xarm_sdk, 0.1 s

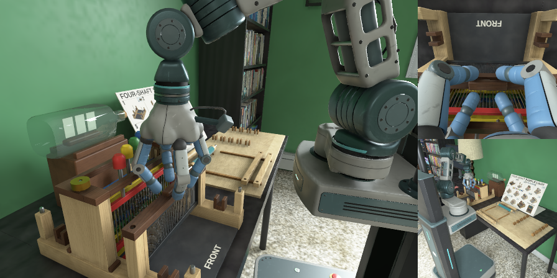R 430 300 154, 3 -2 -100, 80 59 1, 43, tips 0 -31 157, 31 0 157, 0 31 157, -31 0 158. Base. Camera 268 679 388, 23 -92 -33, -97 -25 2
arm.set_servo_cartesian([429.9, 300.1, 154.3, 179.5, 1.8, 126.4])
arm.set_gripper_position(229)
arm.move_thumb(0.0, -31.1, 157.5)
arm.move_index(31.1, 0.0, 157.3)
arm.move_middle(0.0, 31.2, 157.2)
arm.move_ring(-31.2, 0.0, 157.6)
base.move(0.0, 0.0, 0.0)

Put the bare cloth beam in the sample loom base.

arm.set_servo_cartesian([429.9, 300.3, 156.1, 179.4, 1.9, 126.4])
arm.set_gripper_position(226)
arm.move_thumb(0.0, -31.1, 157.7)
arm.move_index(30.9, 0.0, 157.6)
arm.move_middle(0.0, 31.2, 157.4)
arm.move_ring(-31.2, 0.0, 158.0)
